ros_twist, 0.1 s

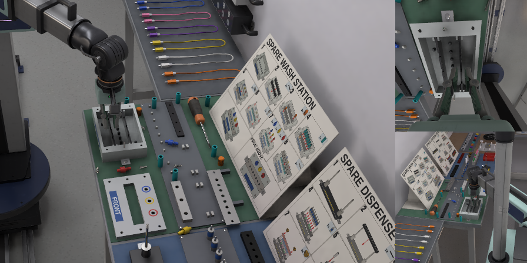R 528 390 56, 0 0 -100, 1 -100 0, 15. Base. Camera 1760 216 1137, -71 25 -66, 25 96 9

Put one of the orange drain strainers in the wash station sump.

twist: {linear: {x: -0.018, y: 0.024, z: 0.067}, angular: {x: 0.00, y: 0.00, z: 0.44}}
gripper: {position: 0.015}
cmd_vel: {linear: {x: 0.000, y: 0.000}, angular: {z: 0.00}}
